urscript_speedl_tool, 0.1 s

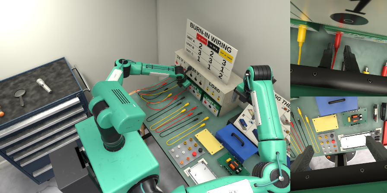R 395 788 601, 0 100 0, 50 0 -86, 110. L 225 1139 1083, 35 92 20, 51 0 -86, 23. Base. Camera 2004, -5 75 66, 100 7 0

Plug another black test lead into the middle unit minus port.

speedl(in_tool([0.000, 0.000, 0.000, 0.00, 0.00, 0.00]), a=5) # right
rq_move(0) # right
speedl(in_tool([-0.140, 0.072, -0.042, 0.03, 0.00, -0.11]), a=5) # left
rq_move(202) # left
set_base([0.000, 0.000, 0.00])
